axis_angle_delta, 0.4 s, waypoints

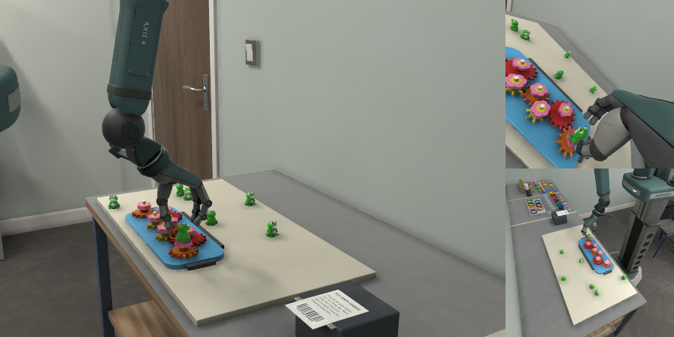R 433 94 99, 0 0 -100, 98 20 1, 42, tips 15 18 124, 24 75 125, 6 74 125. Base. Camera 212 -945 503, 32 91 -27, 94 -34 0

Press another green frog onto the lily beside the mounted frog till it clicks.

position: 6.2 1.6 2.4; rotation: -0.59 0.27 0.76 0.7; gripper: 4.1; thumb: 0.0 0.1 0.0; index: -0.1 0.0 0.0; middle: 0.0 0.1 0.0
base: 0.0 0.0 0.0
